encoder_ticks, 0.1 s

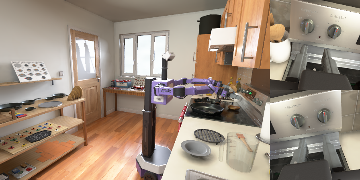R joints 101 44 83 96 -137 -60 94, 729 -179 292, 97 2 -26, 2 -100 0, 30. L joints 98 69 87 94 -131 -37 65, 717 402 291, 97 2 -25, 3 -100 0, 30. Torso joints 707. Base. Camera 490 -1620 574, -44 88 -19, 89 45 0
3199,2549,2990,3140,490,1362,3123,30,3163,2838,3036,3114,562,1630,2787,30,707,0,0,2048

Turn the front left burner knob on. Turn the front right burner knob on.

3196,2539,2988,3109,486,1385,3109,30,3162,2819,3033,3081,567,1645,2773,30,707,0,0,2048
